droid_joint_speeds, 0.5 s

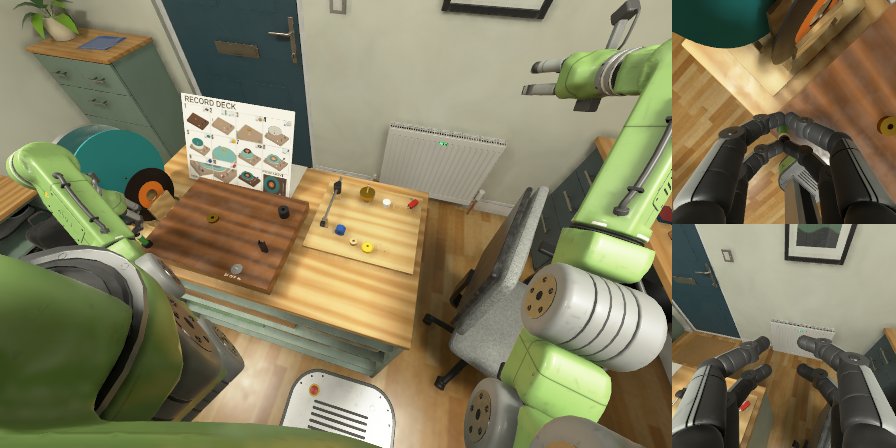R joints 13 18 96 18 48 -87 94, 727 -255 462, 87 18 -46, 22 -98 4, 30, tips 18 -23 147, 18 23 147, -18 23 146, -18 -23 147. L joints 62 11 67 37 53 -133 121, 350 663 139, 14 12 -98, 68 -73 0, 0, tips 18 7 146, 18 -6 146, -18 -7 145, -18 6 145. Torso joints 729. Base. Head 15 54. Camera 101 15 706, 57 15 -81, 26 -97 0

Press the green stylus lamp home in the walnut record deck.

[0.00, 0.01, -0.01, 0.00, -0.01, 0.00, 0.00, 0.76, 0.000, 0.000, 0.000, 0.000, 0.000, 0.000, 0.000, 0.000, 0.000, 0.000, 0.000, 0.000, 0.00, 0.00, -0.06, 0.01, -0.04, 0.07, -0.04, 1.00, 0.000, 0.000, 0.000, 0.000, 0.000, 0.000, 0.000, -0.002, 0.001, 0.000, 0.000, 0.000, -0.001, 0.000, 0.000, 0.000, 0.00, 0.00]
